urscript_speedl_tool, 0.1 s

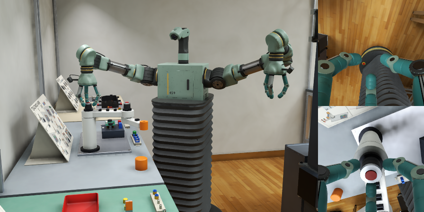R -349 285 1634, -1 100 1, 64 0 77, 40, tips 0 -27 146, 25 15 146, -24 14 146. L 502 224 1472, 0 100 0, -60 0 -80, 34, tips 0 25 147, 22 -13 147, -21 -12 147. Base. Camera 522, 0 18 98, 100 1 0

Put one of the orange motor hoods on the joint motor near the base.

speedl(in_tool([-0.002, -0.001, -0.026, 0.00, 0.00, 0.00]), a=5) # right
rq_move(178) # right
set_thumb([0.000, 0.000, 0.000]) # right
set_index([0.000, 0.000, 0.000]) # right
set_middle([0.000, 0.000, 0.000]) # right
speedl(in_tool([0.000, 0.000, 0.000, 0.00, 0.00, 0.00]), a=5) # left
rq_move(194) # left
set_thumb([0.000, 0.000, 0.000]) # left
set_index([0.000, 0.000, 0.000]) # left
set_middle([0.000, 0.000, 0.000]) # left
set_base([0.000, 0.000, 0.00])
